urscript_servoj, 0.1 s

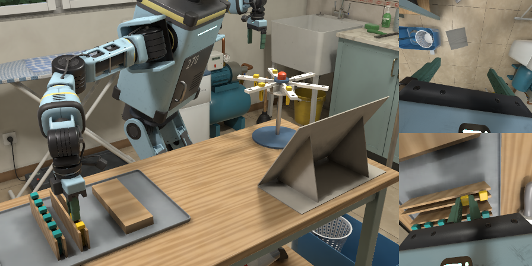R joints 120 110 -115 62 -87 75 -106, 136 -816 85, 0 -1 -100, 85 -52 0, 17. L joints 112 129 -81 132 -84 99 -126, 162 539 238, 0 0 -100, -77 64 0, 110. Torso joints 461. Base. Camera 856 -1549 770, -39 82 -42, 90 43 0
servoj([2.1029, 1.9258, -2.0054, 1.0829, -1.5099, 1.3075, -1.8576]) # right
rq_move(216) # right
servoj([1.9514, 2.2536, -1.4138, 2.3124, -1.4629, 1.7221, -2.2036]) # left
rq_move(0) # left
set_torso([0.461])
set_base([0.000, 0.000, 0.0000])

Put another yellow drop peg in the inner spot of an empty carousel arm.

servoj([2.0313, 1.9523, -1.8243, 1.1320, -1.5513, 1.4170, -1.8372]) # right
rq_move(234) # right
servoj([1.9518, 2.2543, -1.4143, 2.3116, -1.4631, 1.7219, -2.2049]) # left
